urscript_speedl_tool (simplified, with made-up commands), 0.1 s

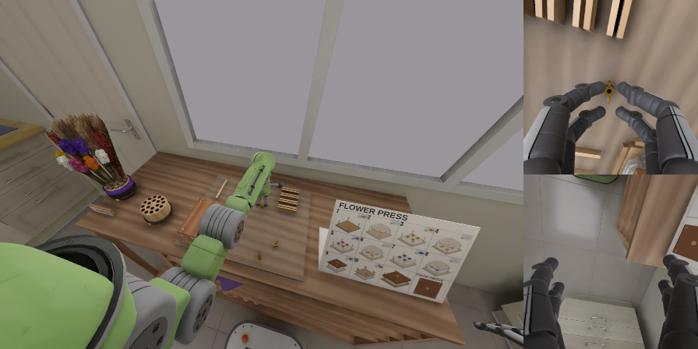R 585 600 -25, 0 100 0, 3 0 100, 126, tips 18 -74 147, 18 74 147, -18 74 147, -18 -74 147. L 3 694 519, 0 100 0, -6 0 -100, 14, tips 19 15 146, 18 -15 146, -18 -14 146, -18 15 147. Base. Camera 753, 0 70 72, 100 0 0

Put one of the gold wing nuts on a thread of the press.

right: speedl(in_tool([0.000, 0.000, 0.000, 0.00, 0.00, 0.00]), a=5)
right: rq_move(0)
right: set_thumb([0.000, 0.000, 0.000])
right: set_index([0.000, 0.000, 0.000])
right: set_middle([0.000, 0.000, 0.000])
right: set_ring([0.000, 0.000, 0.000])
left: speedl(in_tool([-0.004, -0.004, 0.019, 0.00, 0.00, 0.00]), a=5)
left: rq_move(228)
left: set_thumb([0.000, 0.000, 0.000])
left: set_index([0.000, 0.000, 0.000])
left: set_middle([0.000, 0.000, 0.000])
left: set_ring([0.000, 0.000, 0.000])
set_base([0.000, 0.000, 0.00])
